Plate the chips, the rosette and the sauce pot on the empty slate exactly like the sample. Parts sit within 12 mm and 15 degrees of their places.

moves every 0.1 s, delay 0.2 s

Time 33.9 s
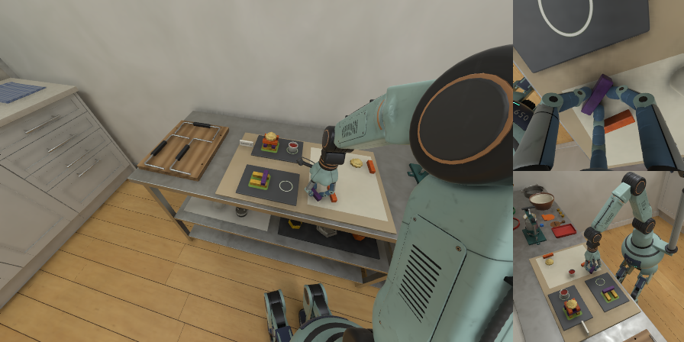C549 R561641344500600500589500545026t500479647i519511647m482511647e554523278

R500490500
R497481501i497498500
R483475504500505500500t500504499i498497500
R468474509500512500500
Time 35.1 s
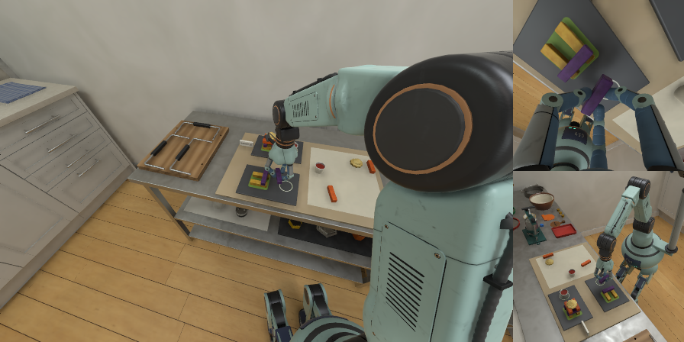C549 R522627355501600500600499501023t500480647i516510646m484510645e544525280

R465502509500513501500
R478506506500509501500
R490504503500505501500
hold
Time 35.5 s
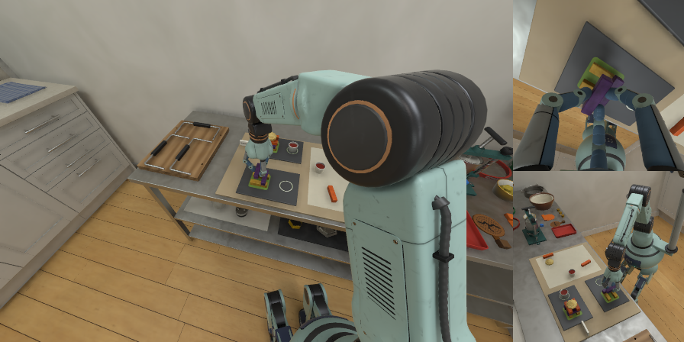C549 R503627360500600500597500477023t500480647i516510646m484510646e535532287

R500500500i498498499m502498499
hold
R500502500
R500509501
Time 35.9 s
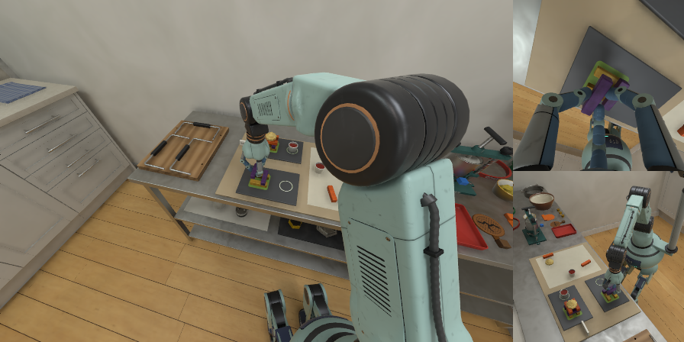C549 R503627360500600500597500475023t500480647i516510646m484510646e534532287

R500517501
R500519500
R500516500
R500509500
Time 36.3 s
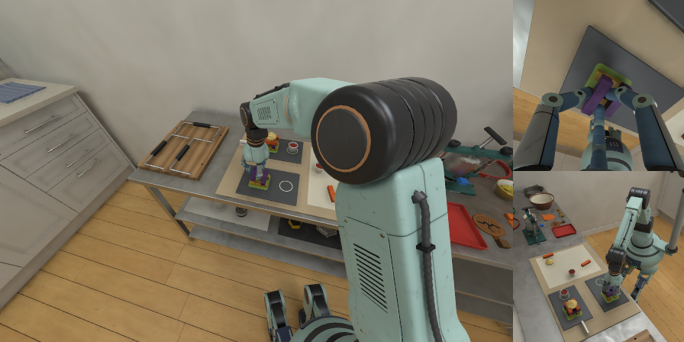C549 R503632360500600500597500476023t500480647i516510646m484511646e534533289

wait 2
Rt500502500i499499500
Rt500500501i499500500m499500500
Rt500498500i502501500m498501500
Rt500496499i504502500m496502500
Rt500494499i507503500m494503500
Rm494502501
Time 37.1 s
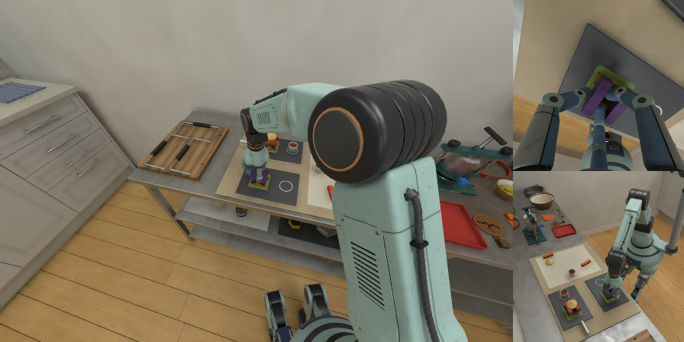C549 R503636360500600500597500476024t500479647i516511646m484511646e533534290

Ri504501500
hold
R500495500i501499501
R500486500
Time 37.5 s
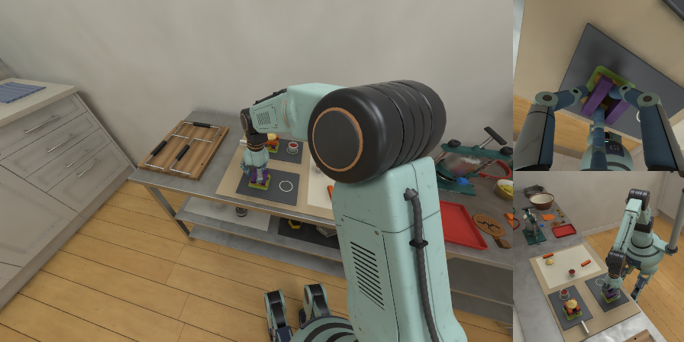C549 R503636360500600500597500476036t500474646i522514646m478513646e533534290

R508480498
R524478495500498500500
R538482492500497500500
R546493490500496500500
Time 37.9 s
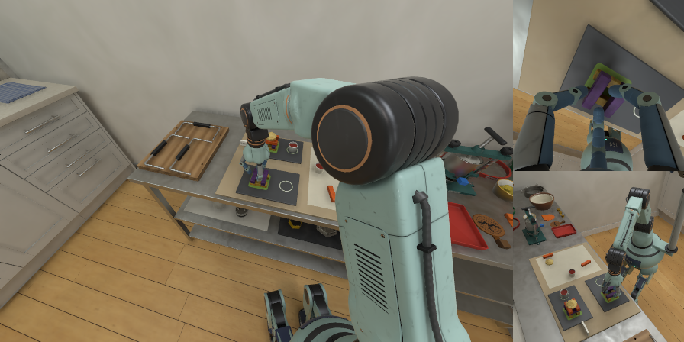C549 R504631360500600500597500476037t500473646i523513647m477514647e535532288

R550501489500496500500
R551503489500496499500
R550503488500495499500
R550504489500495500500
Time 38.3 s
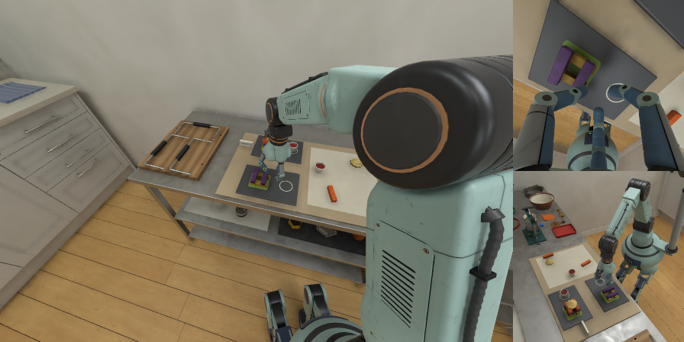C549 R523627355499600500598501481037t500473646i523513647m477514647e543526281

R551504489499496500500
R551503489499496499500
R550503488500495499500
R549504488500495499500
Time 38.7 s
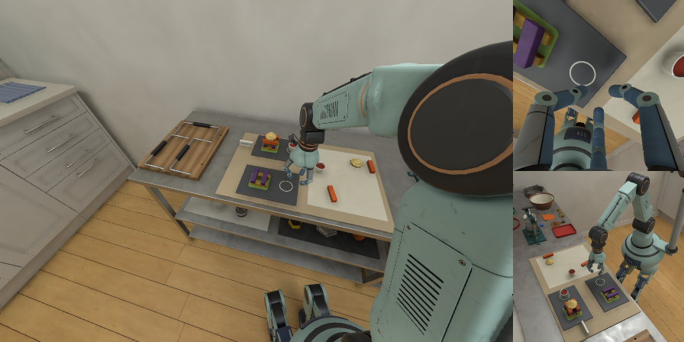C549 R545628350499600500599501488037t500473646i523513647m477514647e550522276

R549506489500496499500
R547508490500496500500
R537512492500497500500
R521515495500498499500
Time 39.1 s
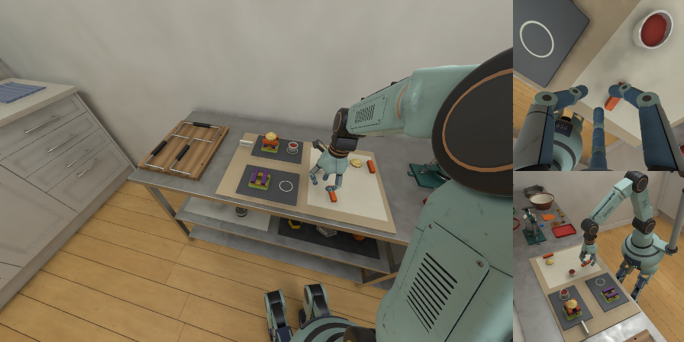C549 R567630345499600500600501495037t500473646i523513647m477514647e555521274

R508513498500498499500
R502506499
hold
R500500500
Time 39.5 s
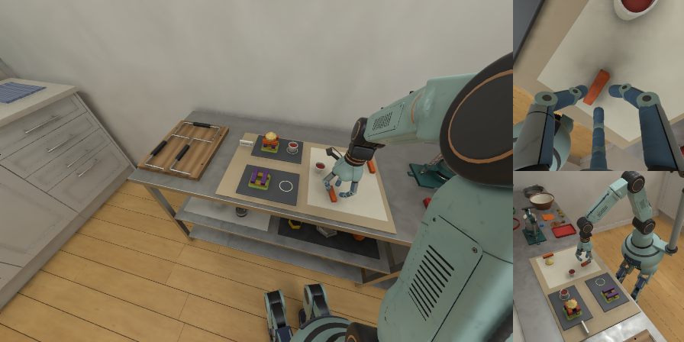C549 R578636342499600500600501499037t500473646i523513647m477514647e559522276

hold
R500504501t500496500i503502500m497502500
R499509500
R499512500t500497500m497501500
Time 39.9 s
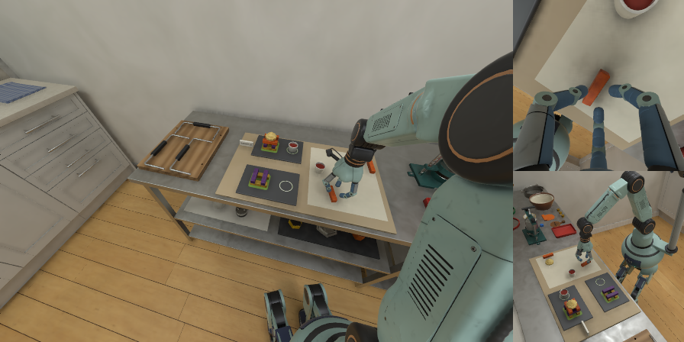C549 R578636342500600501600500499037t500473646i523513647m477514647e558522276

R500512500
R500509500
hold
R500501500
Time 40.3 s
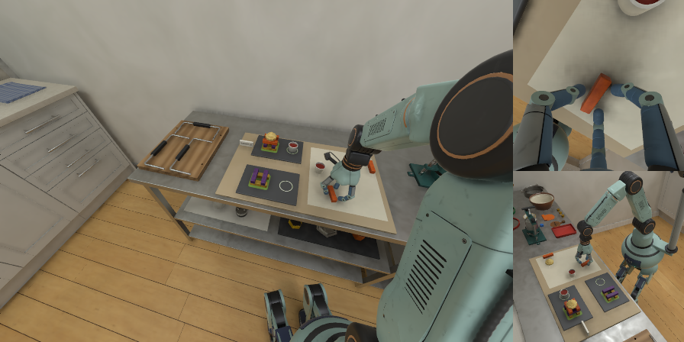C549 R578641343500600500600500499044t500470646i526515647m474515647e559524278

hold
hold
Rt500512500i489494500m511494500
hold
Rt500512500i489494500m511494500
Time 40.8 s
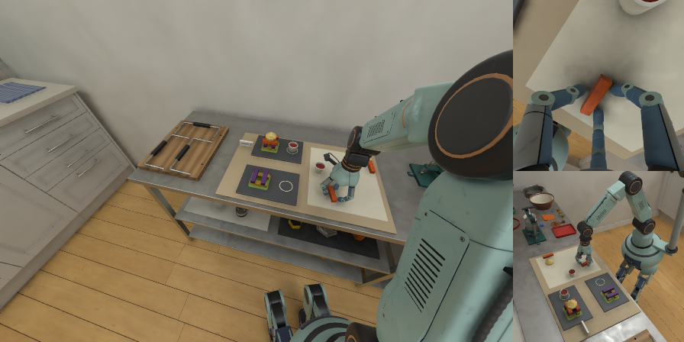C549 R578642343500600500600500499043t500470646i526515647m474515647e559524279

Rt500502499i495497498m504497498
Rt500502498m503497497
Rm501498498
R500495500t500506498i496497498m504497498
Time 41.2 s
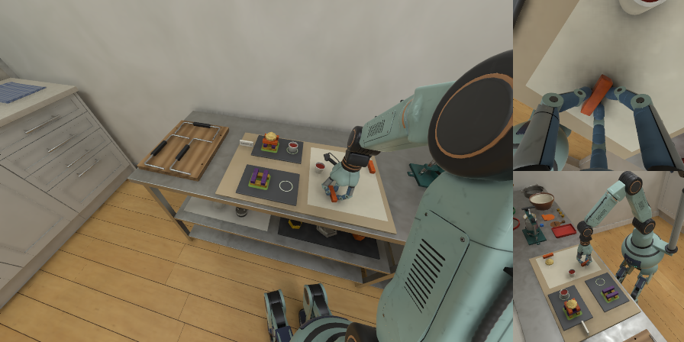C549 R578642343500600500600500499023t500479647i515510647m484510646e559524279

R500485500m504497499
R490476503500495500500
R474472508500486500500
R461476513499478500500
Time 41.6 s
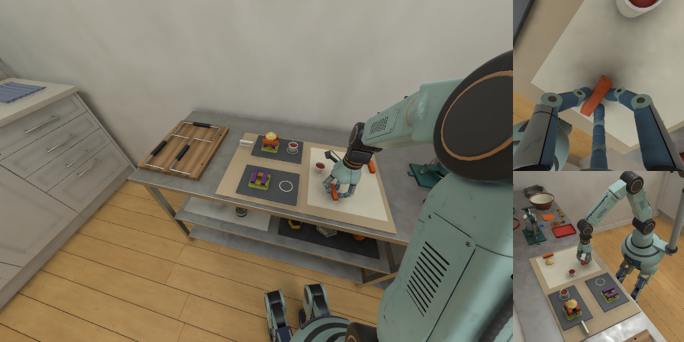C549 R576636343500600501600500502021t500480646i514510646m486510646e558522276

R452484516499474500500
R449491517500473500500
R447493517500472501500i498496499m502497499
R448492517500472501500
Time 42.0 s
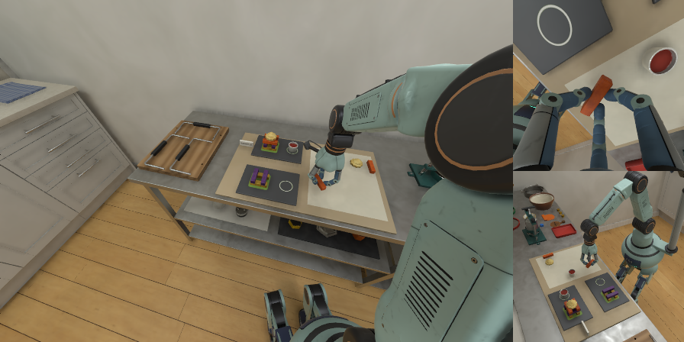C549 R557628350501600500592499538020t500480646i514510646m486510646e553522275

R448492517500472501500
R447493517500472501500
R448493516500473501500
R449493516501473501500
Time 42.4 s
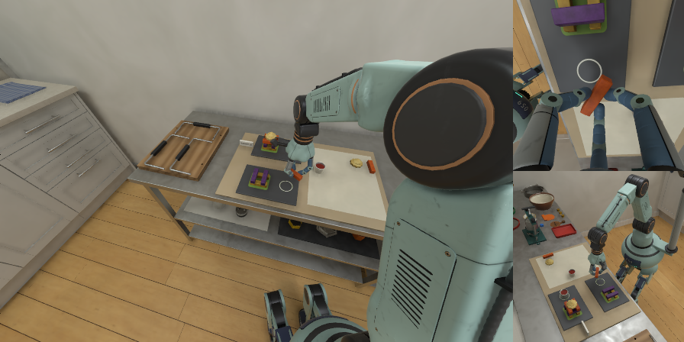C549 R536625356500600499571500570020t500480647i514510646m486510646e548524279

R449493517501473501500
R457497514500477501500
R471503509500483500500
R484505505500490500500
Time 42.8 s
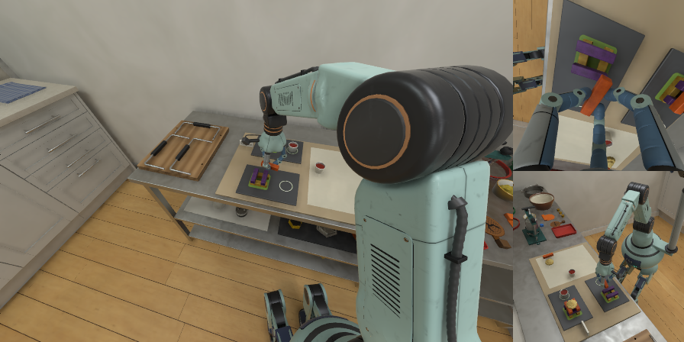C549 R514622364500600500537500593020t500480647i514510646m486510646e540529286

R494503502500496501500
R499501500500499501500
hold
hold
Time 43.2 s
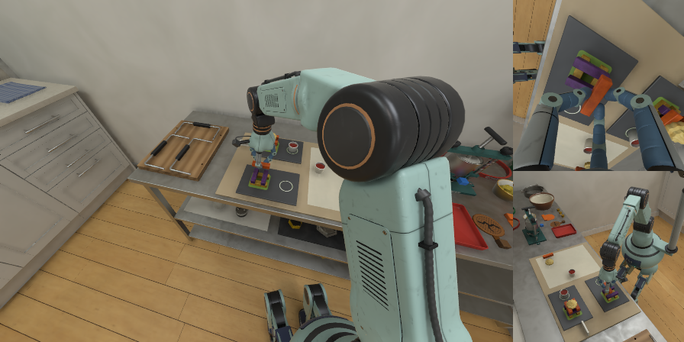C549 R508623365500600500525500597020t500480647i514510646m486510646e536533289

R500509501
R500517501500499500500
R501518500
R500515500
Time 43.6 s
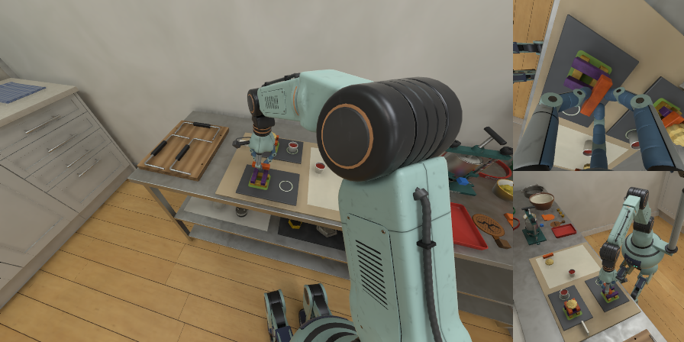C549 R508626366500600500524500597020t500480647i514510646m486510646e536533290

R500509500
hold
hold
Rt500503499i498498499m502498499
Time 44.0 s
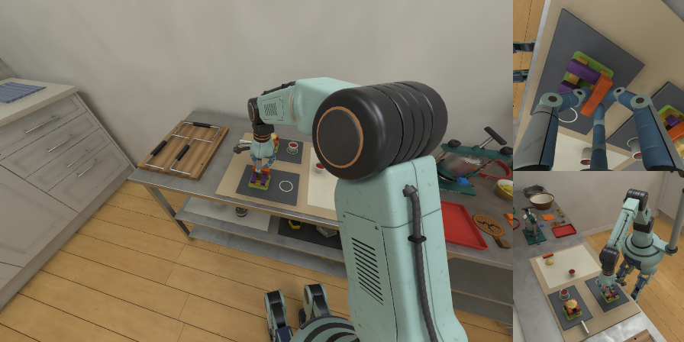C549 R508631366500600500524500597020t500480646i514510646m486510646e535535292

Rt500501500i499499500m501499500
Rt500499500i501501500m499501500
Rt500497500i503501500m497501500
Rt500495500i505502500m495502500
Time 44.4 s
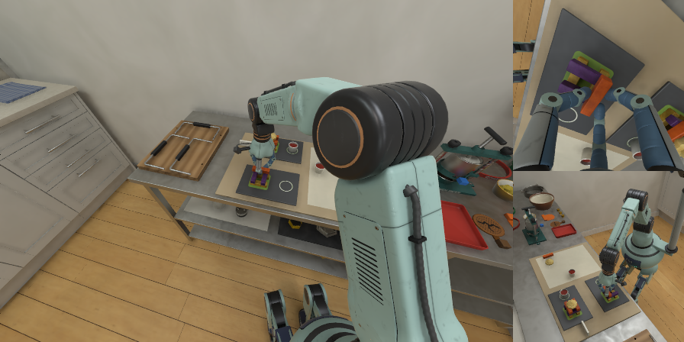C549 R508631366500600500524500597021t500479647i514510646m486510646e535535292

Rt500493500i509504500m491503500
Rt500497500i507503500m493502500
hold
R500498500
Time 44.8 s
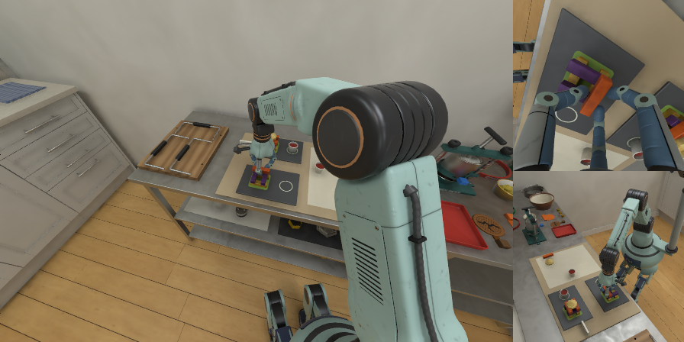C549 R508631366500600500524500597033t500473647i520513646m480512646e535535291

R500491500
R503483500500499500500
R516479502500494500500
R531479504500489500500
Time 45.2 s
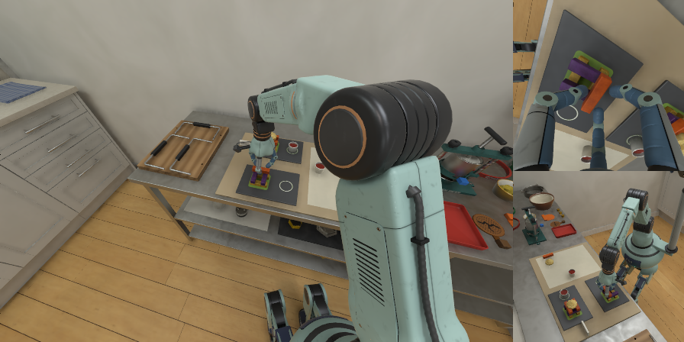C549 R508628366500600500523500597037t500473647i523514646m477513646e536535291

R543488506500485500500
R549499506500483500500
R551504507500482500500
R551504506500481500500
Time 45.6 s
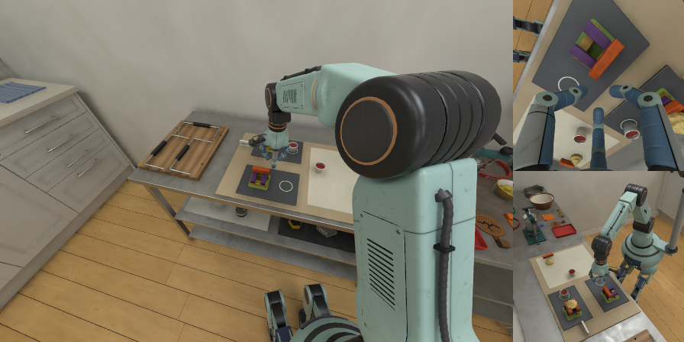C549 R523622368500600500505500600037t500473647i523514646m477513646e541531288

R552504506500481500500
R551505507500481499500
R550505507500481499500
R551504506500482500500
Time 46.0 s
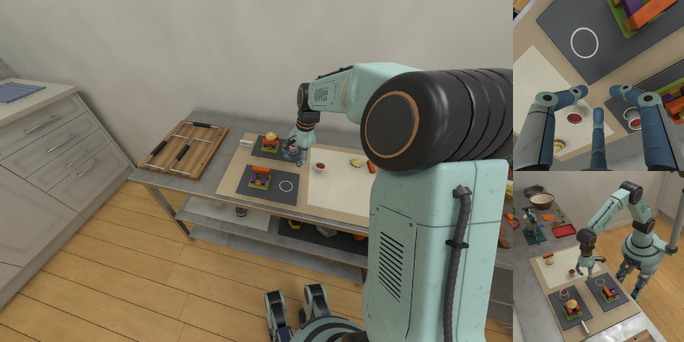C549 R548624371499600500473500596037t500473647i523514646m477513646e550531290

R551504506500482500500
R551505506500481499500
R550505507500481499500
R550504507500481500500
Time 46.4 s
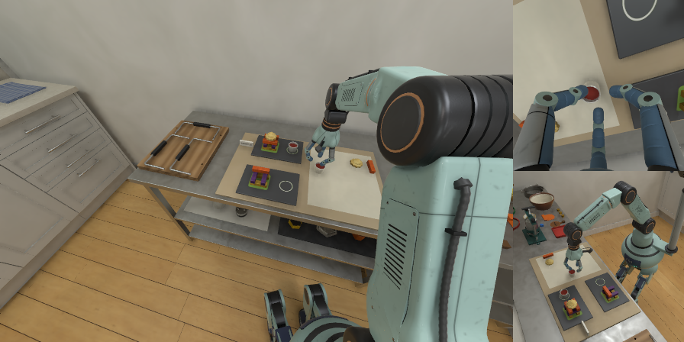C549 R568625373499600500451500587037t500473647i523514646m477513646e556533292

R551504506500481500500
R551505506501481499500
R551505506501482499500
R551504506500482500500
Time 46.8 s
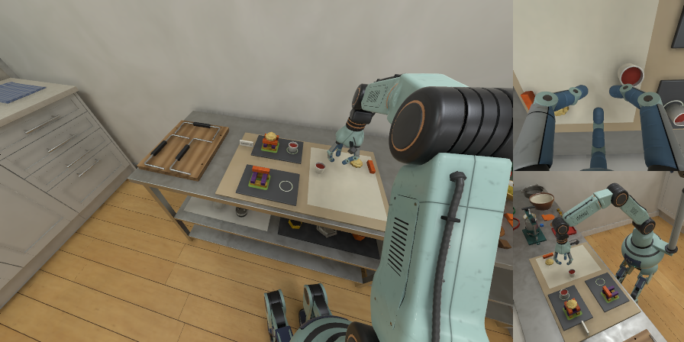C549 R590627376499600500428500569037t500473647i523514646m477513646e565538297

R550504506500481500500
R550505506500481499500
R548508506500482499500
R545511506500483500500
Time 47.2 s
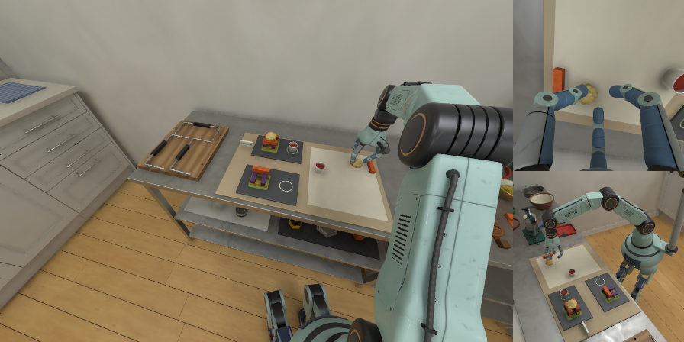C549 R613629378499600500411499546037t500473647i523514646m477513646e576546302

R530514504501487500500
R514516502501491499500
R503510500
hold
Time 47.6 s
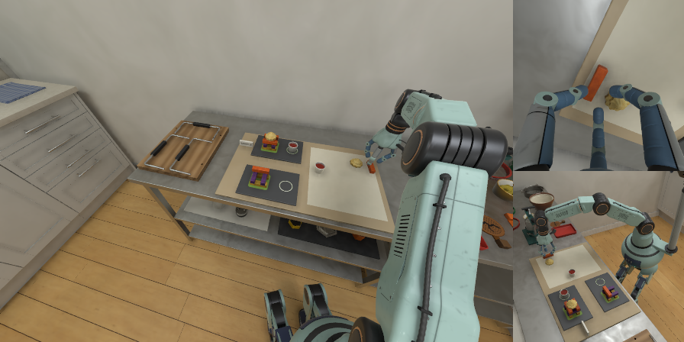C549 R629634380499600500403499525037t500473647i523514646m477513646e586557306

R500500500500500500500
hold
hold
R499506501500498500500t500496500i503501501m497502501
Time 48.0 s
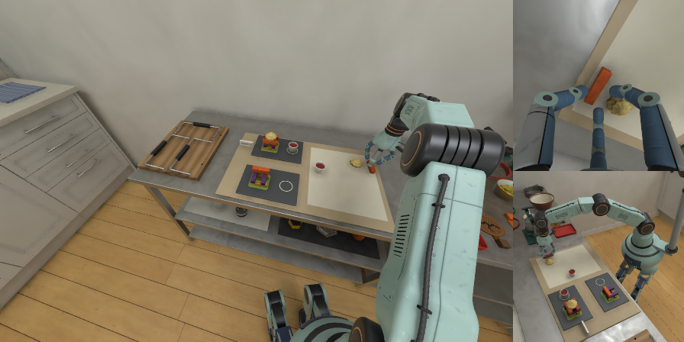C549 R630636380500600500402500522037t500473647i523514646m477513646e587558307

R499512501500497500500
R500514501500498500500t500497500i503501500m497502500
R500511500
R500506500
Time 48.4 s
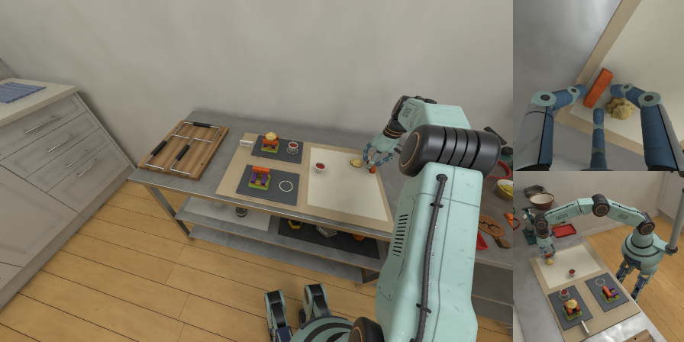C549 R630639381500600500402500519042t500470647i525515647m475514647e587559307

R500502500
hold
hold
Rt500506500i495497500m505497500
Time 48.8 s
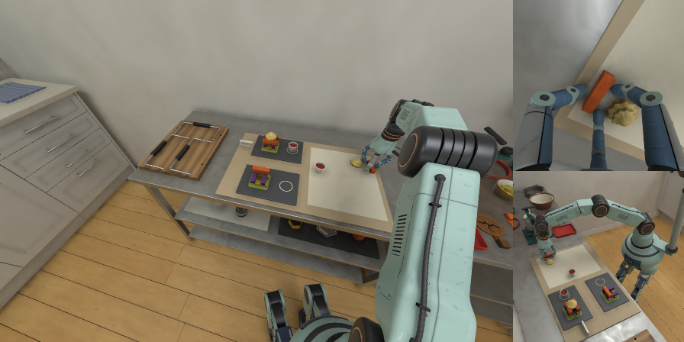C549 R630642381500600500402500519044t500470647i526515646m474515646e588560308

Rt500512500i490494500m510494500
Rt500512500i490494500
Rt500506500i491495500m509495500
Rt500500499i499500500m504497500
Rt500504499i498498499m501499499
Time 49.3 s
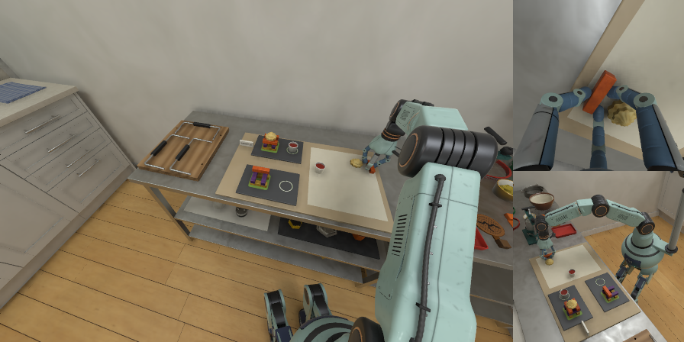C549 R630641381500600500402500519025t500480647i517511647m482511647e588560308

R500499500t500507498i497497498m502498498
R500491500t500507498
R498481500i497496498m502497498
R488471498500505500500m502496499
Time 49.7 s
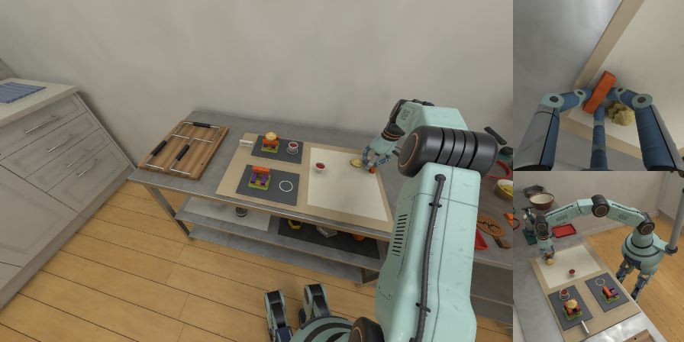C549 R630640381500600500402500519023t500481647i516511647m484511646e587560307

R477466495500512500500
R464475492500516500500
R454488490500518500500i497497498m503497498
R449494490499519500500
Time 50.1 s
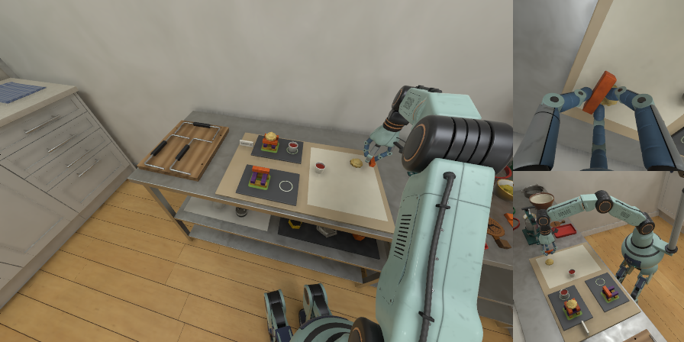C549 R622629379500600500405500531022t500481647i516510646m484510646e584553305

R448496489499519500500
R449497489500519500500
R450496490500519501500
R449496490500519501500
